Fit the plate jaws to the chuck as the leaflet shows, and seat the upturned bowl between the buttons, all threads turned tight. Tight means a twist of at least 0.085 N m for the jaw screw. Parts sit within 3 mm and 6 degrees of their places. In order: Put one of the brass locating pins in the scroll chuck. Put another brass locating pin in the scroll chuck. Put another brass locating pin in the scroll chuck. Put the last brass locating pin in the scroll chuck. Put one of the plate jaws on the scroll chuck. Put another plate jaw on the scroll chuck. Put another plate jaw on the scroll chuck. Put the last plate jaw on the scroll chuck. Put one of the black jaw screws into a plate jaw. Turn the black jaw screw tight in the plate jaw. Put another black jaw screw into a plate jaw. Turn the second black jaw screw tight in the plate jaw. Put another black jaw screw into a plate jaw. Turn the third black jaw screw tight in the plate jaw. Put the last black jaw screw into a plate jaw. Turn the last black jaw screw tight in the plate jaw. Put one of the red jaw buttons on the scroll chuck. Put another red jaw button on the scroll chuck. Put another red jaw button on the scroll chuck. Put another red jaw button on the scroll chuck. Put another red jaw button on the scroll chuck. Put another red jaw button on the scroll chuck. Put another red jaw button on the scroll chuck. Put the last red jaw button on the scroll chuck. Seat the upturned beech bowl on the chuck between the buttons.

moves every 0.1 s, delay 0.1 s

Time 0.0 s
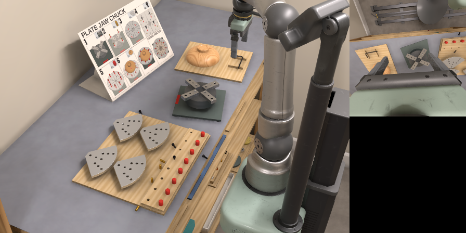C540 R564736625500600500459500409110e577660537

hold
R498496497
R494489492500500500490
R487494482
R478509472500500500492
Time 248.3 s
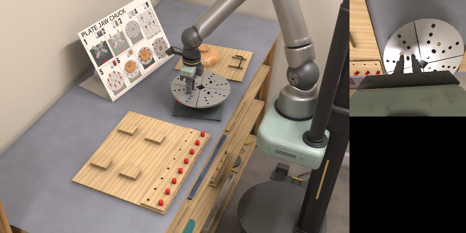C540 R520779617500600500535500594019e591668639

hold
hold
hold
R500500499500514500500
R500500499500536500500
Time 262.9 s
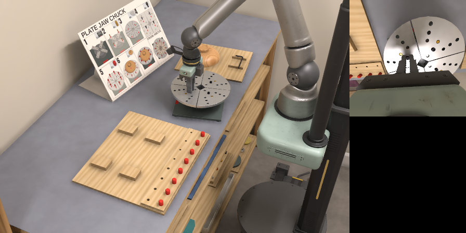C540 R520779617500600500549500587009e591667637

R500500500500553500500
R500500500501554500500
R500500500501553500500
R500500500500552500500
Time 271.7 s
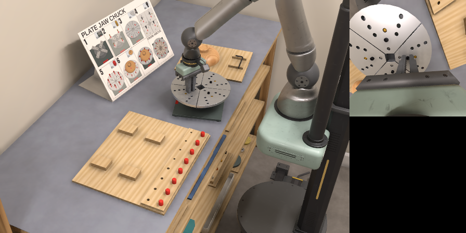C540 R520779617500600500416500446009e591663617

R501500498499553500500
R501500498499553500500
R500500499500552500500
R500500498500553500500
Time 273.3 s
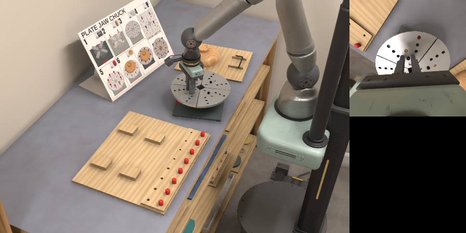C540 R520779617500600500451500587017e590663611

R500500500500448500500
R500500500500448500500e501500509
R500500500500448500500
R500500501500448500500
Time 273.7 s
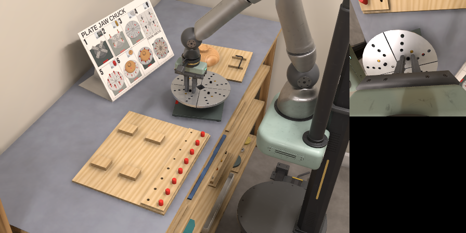C540 R520779617500600500404500527017e590663614

R500500500500448500500
R500500500500449500500
R500500500500449500500
R500500500500448499500
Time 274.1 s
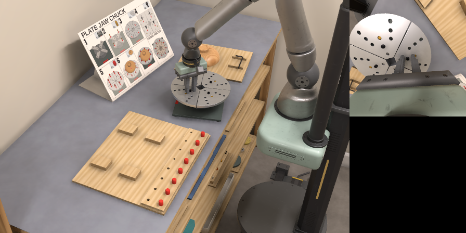C540 R520779617500600500413500451017e591663617

R500500500500448499500
R500500500500448500500
R500500500500449500500
R500500500500449500500
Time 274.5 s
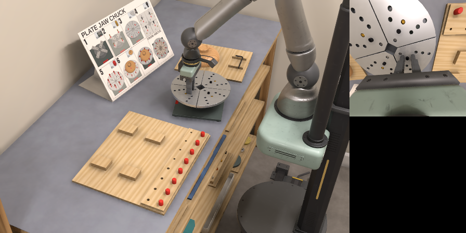C540 R520779617500600500474500403017e591664619

R500500501500448500500
R501500500500448500500
R500500500500448499500
R500500500500448499500
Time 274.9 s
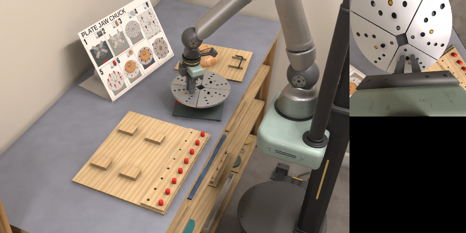C540 R520779617500600500550500414017e591664622

R500500500500449500500e500501512
R500500500500448500500
R500500501500448500500
R500500500500449500500
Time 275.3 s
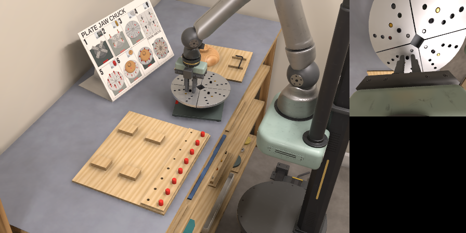C540 R520779617500600500597500476017e591664627

R500500500500449500500
R500500500500448500500
R500500500500448500500
R500500500500448500500
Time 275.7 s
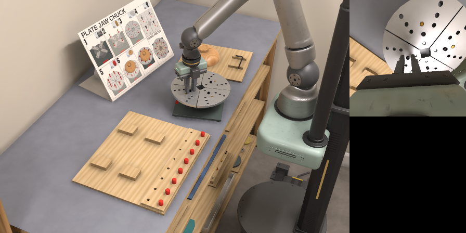C540 R520779617500600500586500552017e591665631

R500500500500452499500
R500500500500471499500
R500500500499490500500
hold
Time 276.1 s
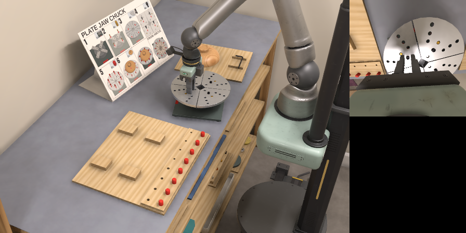C540 R520779617501600500536500593017e590667637

R500500500500500500483
hold
hold
hold
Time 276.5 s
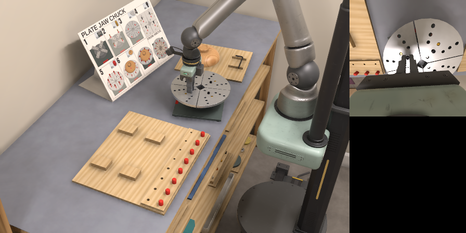C540 R520779617500600500535500594009e590667637

R500500499500504500500
R500500499500523500500
R500500499500543500500
R500500499500551500500
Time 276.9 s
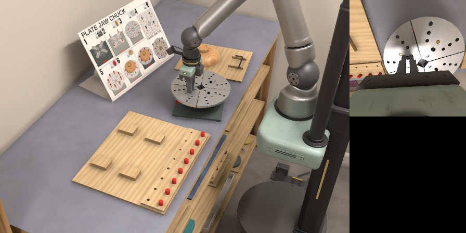C540 R520779617500600500549500587008e590667636

R500500499500553500500
R500500499500553500500
R500500500500553500500
R500500500500553500500
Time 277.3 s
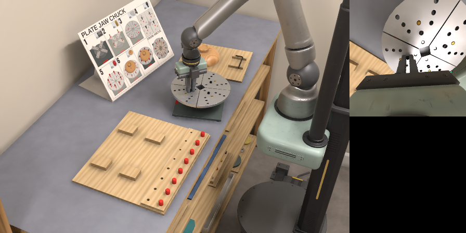C540 R520779617500600500597500526008e591665629

R500500500500553500500
R500500500500553500500
R501500499501553500500
R501500499501552500500
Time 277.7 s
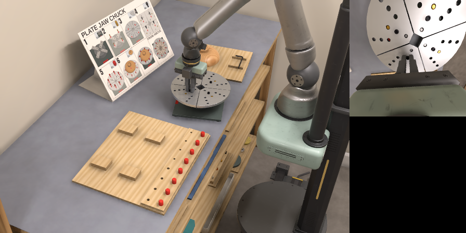C540 R520779617500600499585500448008e591664625

R501500499500552500500
R501500499499553500500
R501500499499553500500
R501500499499553500500
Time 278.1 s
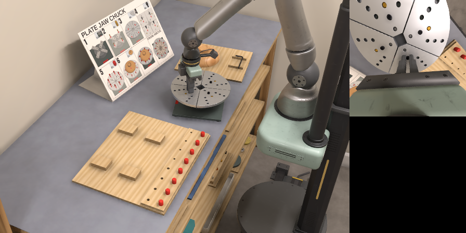C540 R520779617500600500521500402008e591664621

R501500499500553499500
R501500499500553499500
R501500499499552500500
R501500498500552500500
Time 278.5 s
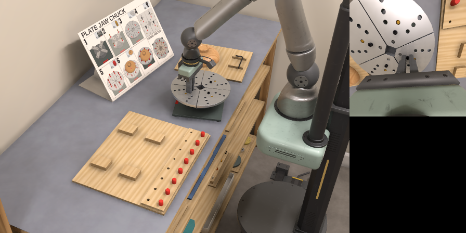C540 R520779617500600500443501418008e590663618

R501500498500553500500
R501500498500553500500
R501500498499553500500
R501500498499552500500
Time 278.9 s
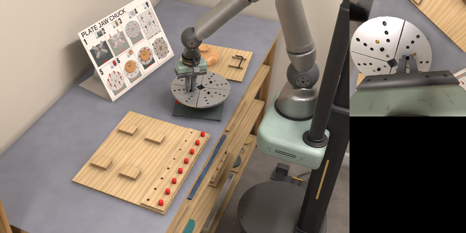C540 R520779617500600501401500484008e590663615

R500500498500552500500
R500500498500553500500
R500500498500553500500
R500500498500553501500
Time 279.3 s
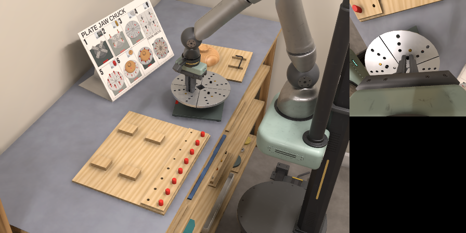C540 R520779617500600500420500560008e590663613

R500500498500549501500
R500500498500530500500
R500500499499510500500
hold
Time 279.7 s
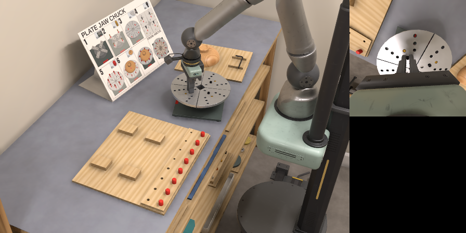C540 R520779617500600501474500597008e590663610

hold
R500500498500493500510
R500500498500484500508
R500500500500468500500
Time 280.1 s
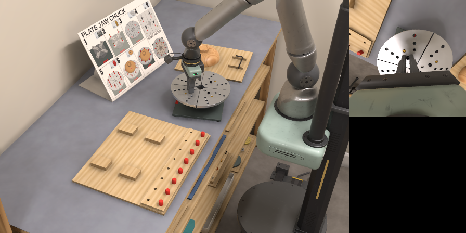C540 R520779617500600500472500596019e590663610

R500500501500455500500
R500500500500449499500
R500500500500448499500e500501509
R500500500500449500500
